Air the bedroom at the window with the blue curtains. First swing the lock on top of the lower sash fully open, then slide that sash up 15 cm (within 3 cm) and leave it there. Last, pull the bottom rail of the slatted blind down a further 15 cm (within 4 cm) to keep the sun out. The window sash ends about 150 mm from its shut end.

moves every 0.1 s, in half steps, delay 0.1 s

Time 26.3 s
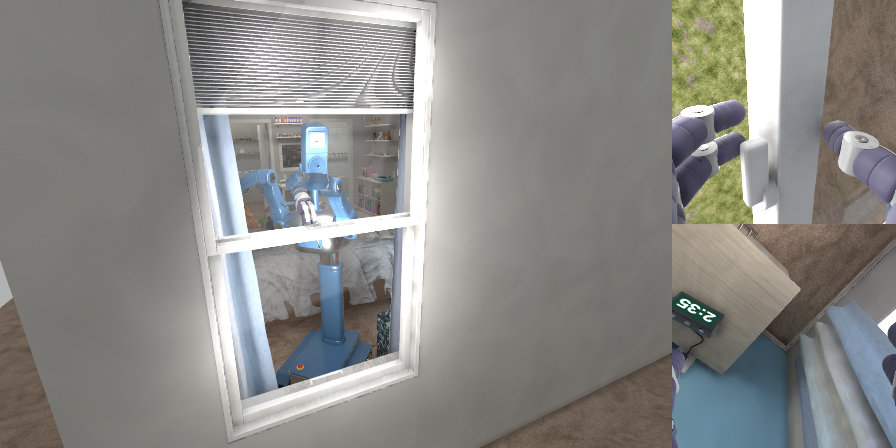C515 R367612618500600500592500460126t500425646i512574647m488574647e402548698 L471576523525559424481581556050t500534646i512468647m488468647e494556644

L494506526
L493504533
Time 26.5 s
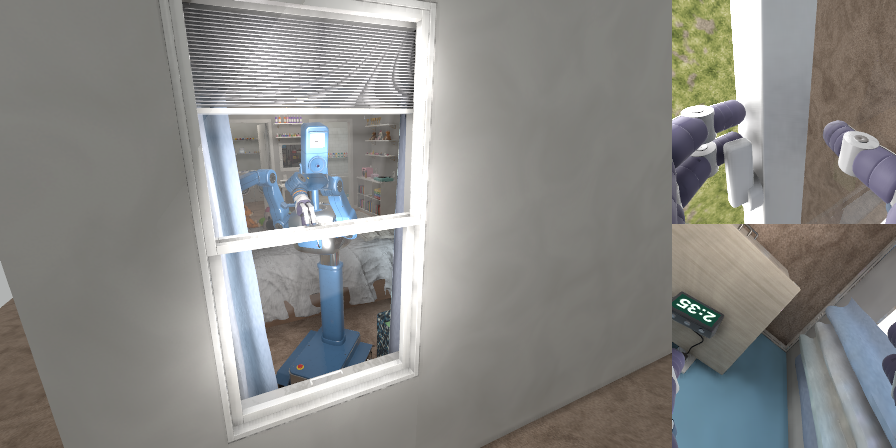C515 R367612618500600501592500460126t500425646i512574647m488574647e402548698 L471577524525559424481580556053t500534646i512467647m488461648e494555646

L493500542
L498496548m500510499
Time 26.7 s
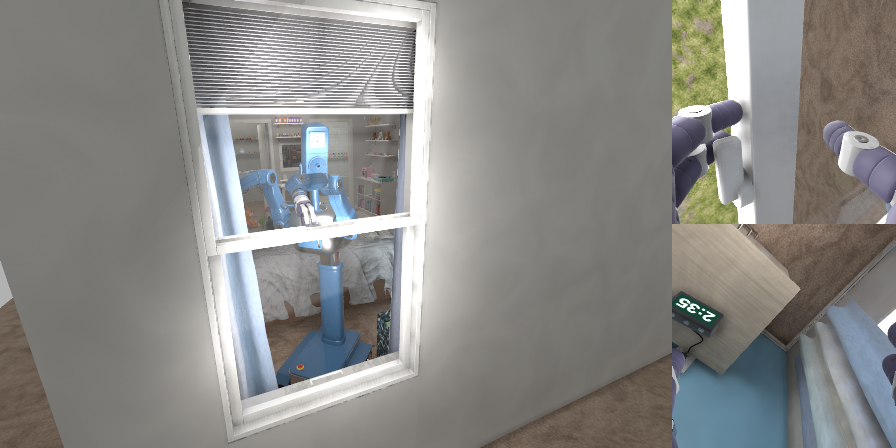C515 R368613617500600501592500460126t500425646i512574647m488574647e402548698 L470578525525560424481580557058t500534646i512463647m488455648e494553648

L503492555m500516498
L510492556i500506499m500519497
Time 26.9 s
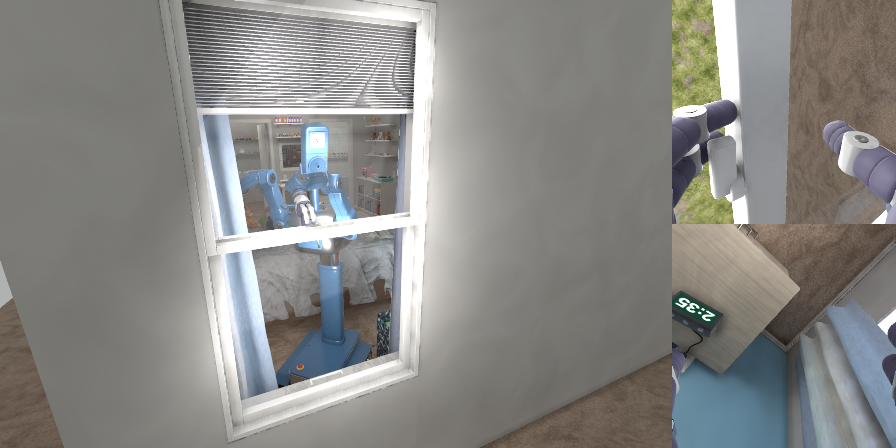C515 R367613617500600501592500460126t500425646i512574647m488574647e402548698 L470578528524560424482580557059t500534646i512462647m488454648e495551652

L521492552i500507499m500522497
L529492543i500507499m500523496
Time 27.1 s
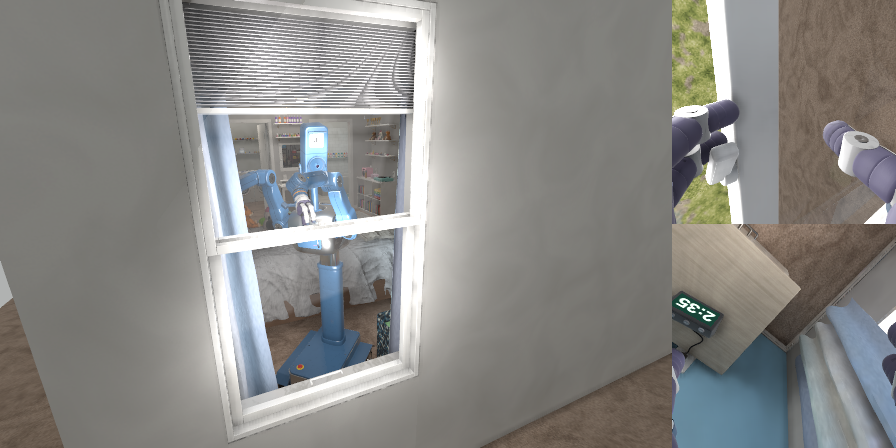C515 R367613617500600501592500460126t500425646i512574647m488574647e402548698 L471578532524560424482580558056t500534646i512467647m488456647e496550655

L533492536496498502500i500502500m500524496
L535494533i500499500m500524495
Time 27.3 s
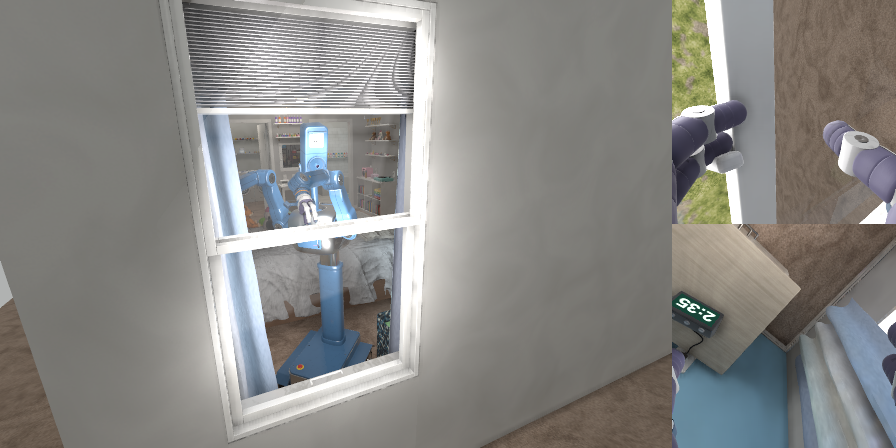C515 R367613617501600501592500460126t500425646i512574647m488574647e402548698 L473577533524560423483580557053t500534646i512469646m488460647e498548657

L537494531m500524495
L532496527m500524495
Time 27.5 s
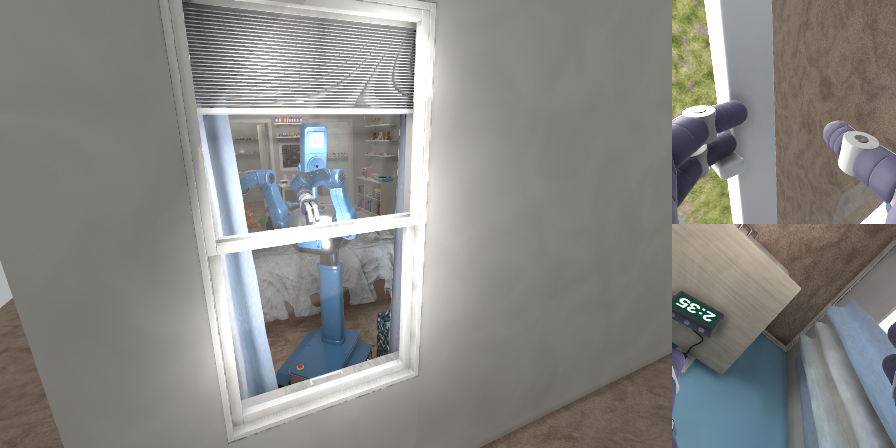C515 R366613617501600501592500460126t500425646i512574647m488574647e402548698 L475577535524559423484580557052t500534646i512468646m488463646e499547659

Lm500523495
Lm500523495
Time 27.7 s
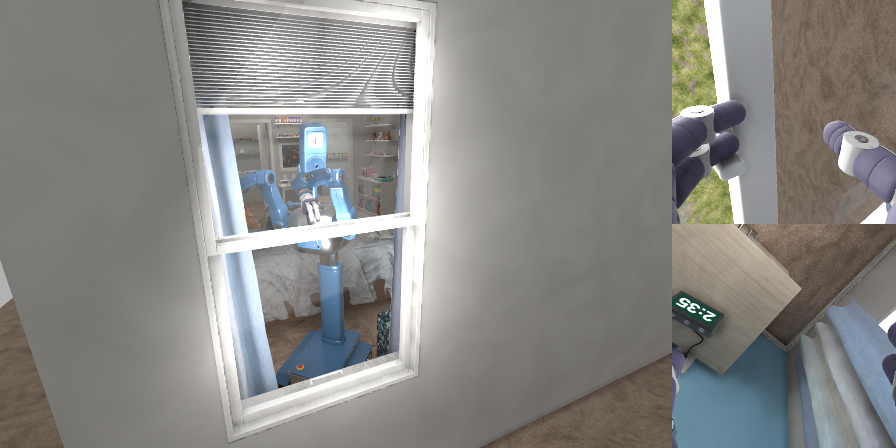C515 R366613617501600501592500460126t500425646i512574647m488574647e402548698 L475577535524559423485581557052t500534646i512468646m488463646e500547659

Lm500524495
L520496522m500524495
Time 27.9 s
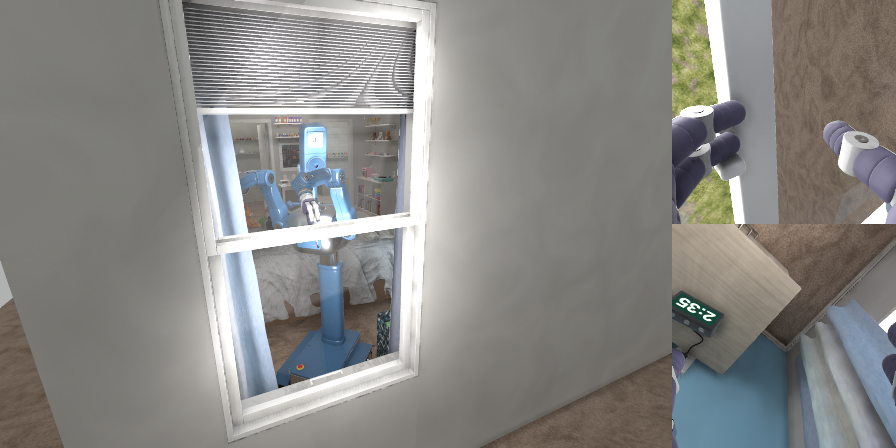C515 R366613617501600501592500460126t500425646i512574647m488574647e402548698 L475577534524559423485581557052t500534646i512468646m488464646e500547659

L503498521m500525495
L485502524
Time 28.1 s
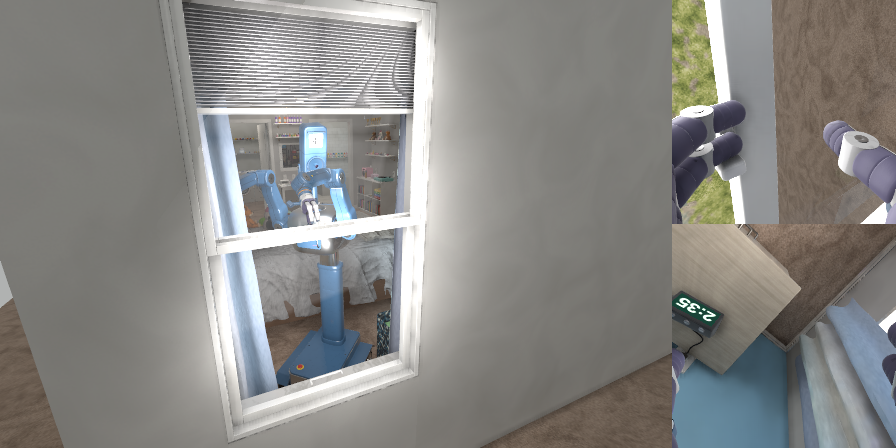C515 R366613618501600501592500460126t500425646i512574647m488574647e402548698 L474577535524559423484580557047t500534646i512468646m488472645e498547659

L473520535
L465544541497496503500m500501500
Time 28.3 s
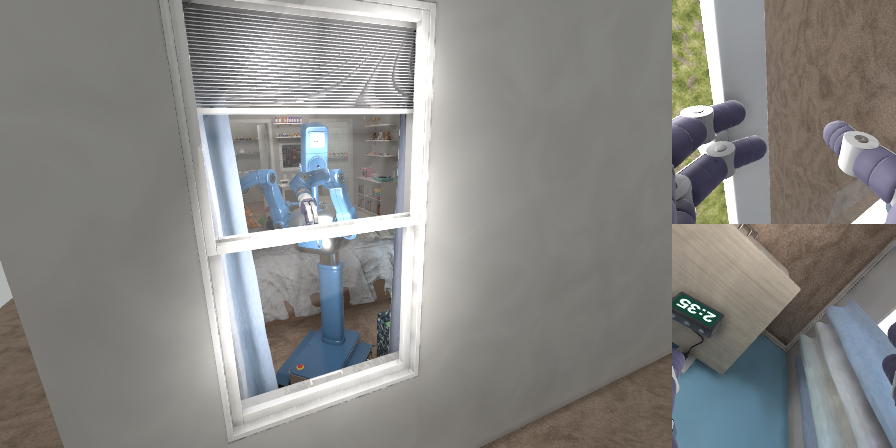C515 R368612619500600500592500460126t500425646i512574647m488574647e402548698 L472579539525559423482581556040t500534646i512468646m488486642e495548661

L475574529m500485504
L494596513500498500500m500482505
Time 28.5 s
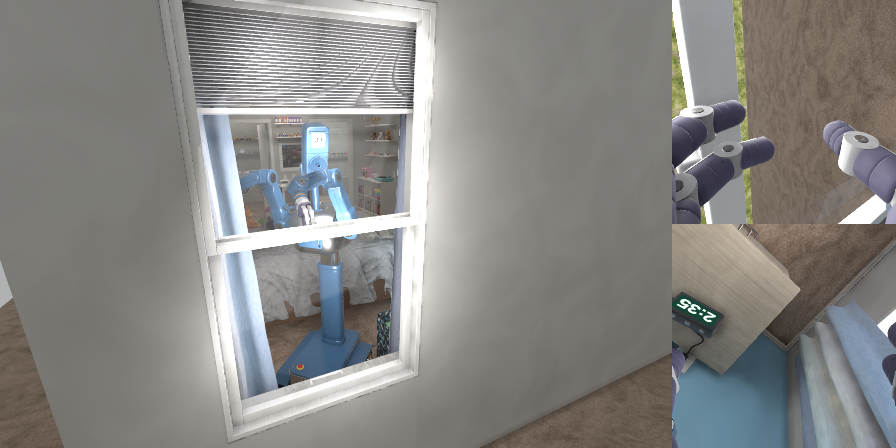C515 R367612618500600500592500460126t500425646i512574647m488574647e402548698 L468590542526558423481581555044t500535646i512468646m488479645e492548664

L510602506502498501500m500485503
L517604504502498501500
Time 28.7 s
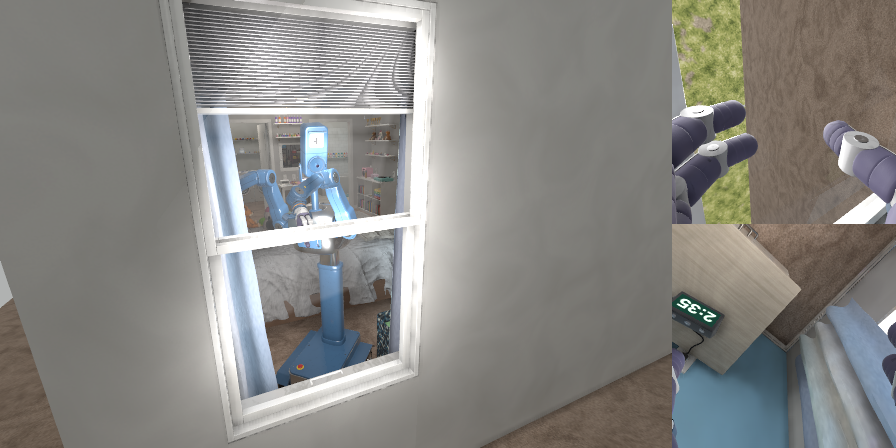C515 R367612618500600500592500460126t500425646i512574647m488574647e402548697 L469601542526559424481581556049t500535646i512468646m488470646e490549664

L516606506502498501500
L510604506m500498500
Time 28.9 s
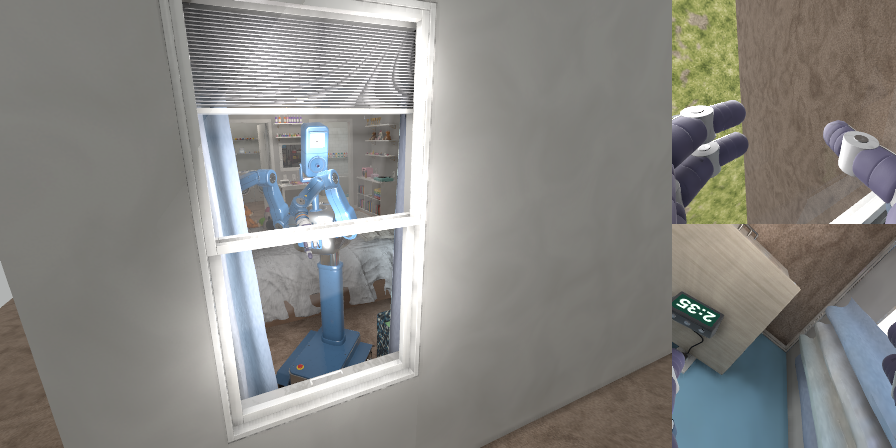C515 R368612618500600500592500460126t500425646i512574647m488574647e402548698 L471610542527559424480581556050t500535646i512468646m488468646e488550662

L509606505503498500500
L509602505
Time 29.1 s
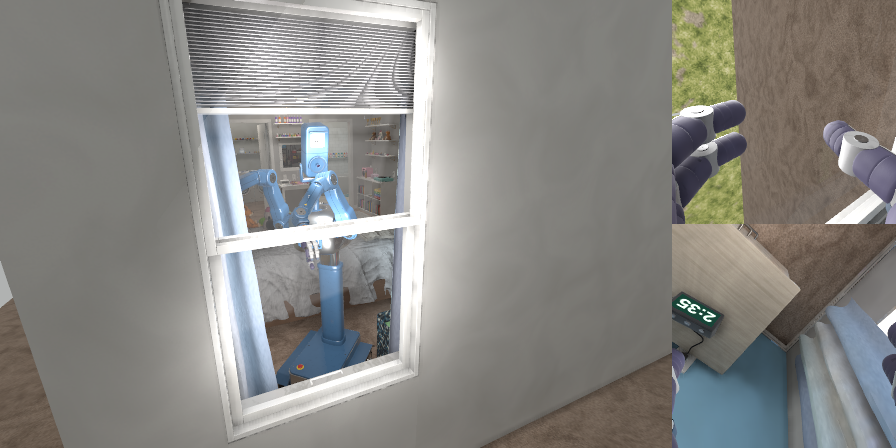C515 R367612618500600500592500460126t500425646i512574647m488574647e402548698 L472625542528560425480580556050t500535646i512468646m488467646e486552659

L512604505
L513606506503498500500
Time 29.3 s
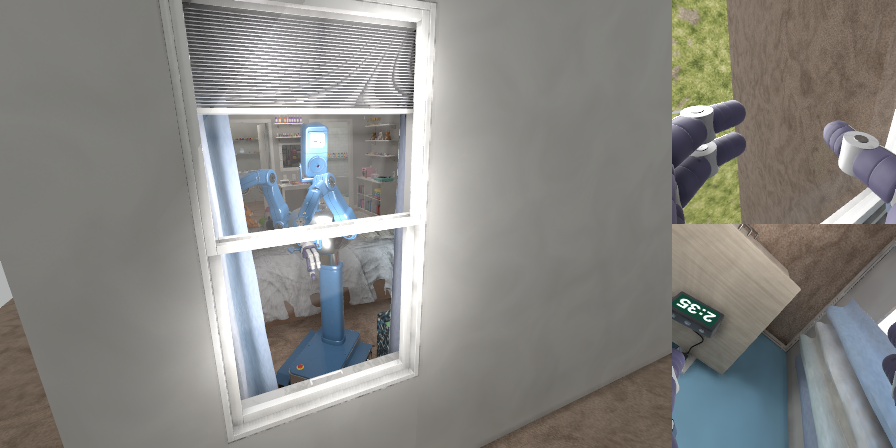C515 R367612618500600500592500460126t500425646i512574647m488574647e402548698 L473637542528560425480580557050t500535646i512468646m488467646e484554655

L510602506
L506604508
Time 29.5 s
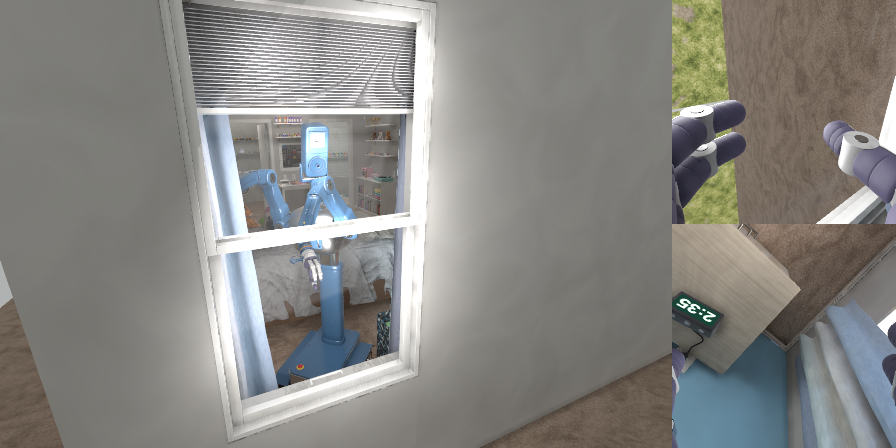C515 R367612618500600500592500460126t500425646i512574647m488574647e402548698 L474645542529561426479579557050t500535646i512468646m488467646e482558650

L505604507500500500500
L506604505498498499500
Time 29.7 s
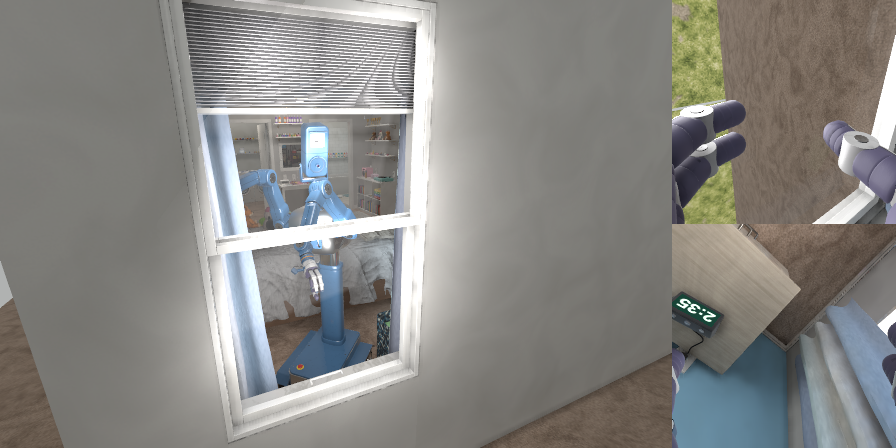C515 R367612618500600500592500460126t500425646i512574647m488574647e402548698 L474657543529561426480579558050t500535646i512468646m488467646e479562644

L506608505
L503606505497498500500
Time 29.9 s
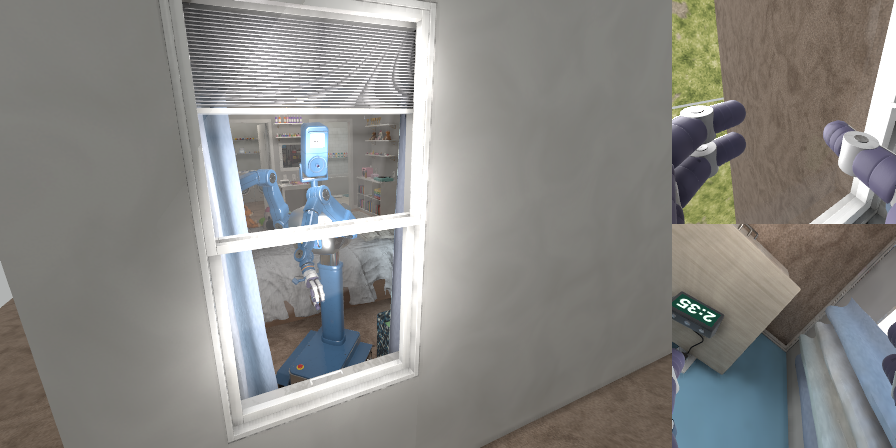C515 R367612618500600500592500460126t500425646i512574647m488574647e402548698 L475672543530560426479580557050t500535646i512468646m488467646e476569638

L503604505494498498500
L502606504493498496500
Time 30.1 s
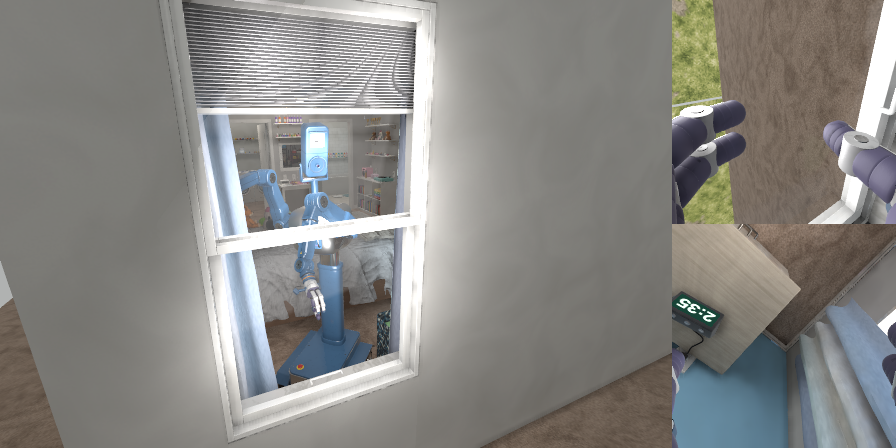C515 R367612618500600500592500460126t500425646i512574647m488574647e402548698 L475681543531559426480581555050t500535646i512468646m488467646e474577632

L499604504491498498500
L500608506491498498500
